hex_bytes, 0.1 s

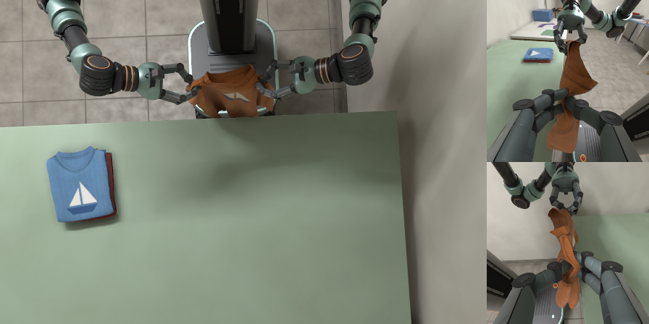R -120 963 257, 87 50 4, 5 0 -100, 0, tips 0 -3 141, 12 8 144, -12 8 144. L 55 963 264, -87 49 -4, -5 0 100, 0, tips 0 4 142, 12 -8 145, -12 -8 145. Base. Camera 1215, 1 100 6, 100 -1 0

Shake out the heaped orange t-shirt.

7F77FD806800800800FFF8008008008008008008008008007F67FE806800800800FFF800800800800800800800800800800800800
